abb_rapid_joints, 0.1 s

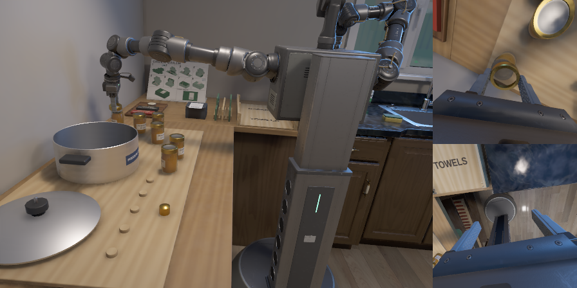R joints 139 28 -97 132 -71 43 -161, 351 -160 335, 0 0 -100, 0 -100 0, 110. L joints -24 101 -6 37 -69 37 144, 260 875 132, 18 2 -98, -98 -11 -19, 58. Torso joints 748. Base. Camera -1102 470 508, 93 -6 -37, -4 -100 7
T_ROB_R: MoveAbsJ [139.1,27.7,-97.1,131.5,-70.5,42.7,-161.3], vmax, fine, tool0;
T_ROB_R: g_MoveTo 110.0;
T_ROB_L: MoveAbsJ [-23.7,101.1,-6.2,37.3,-69.2,36.6,144.2], vmax, fine, tool0;
T_ROB_L: g_MoveTo 58.3;
Set_torso [748.2];
Set_base [0.0,0.0,0.0];

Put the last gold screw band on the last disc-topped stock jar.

T_ROB_R: MoveAbsJ [139.2,27.7,-97.1,131.5,-70.6,42.7,-161.4], vmax, fine, tool0;
T_ROB_L: MoveAbsJ [-8.2,95.8,-5.3,35.5,-75.9,25.1,136.2], vmax, fine, tool0;
T_ROB_L: g_MoveTo 45.7;
